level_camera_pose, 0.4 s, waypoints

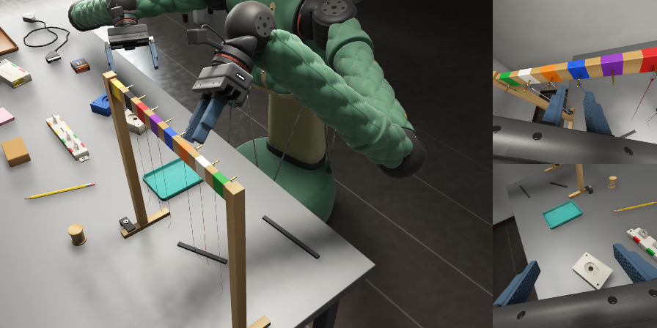R -325 703 1212, 23 58 -79, -95 -4 -30, 110. L -87 486 620, -44 56 -70, -50 50 71, 28. Camera 1658, 0 66 75, 100 1 0
R419676553523558421405496470110 L478621405456556430450550571028

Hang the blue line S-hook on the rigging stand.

R419676553523558422405496469110 L490618414443549434441532574040
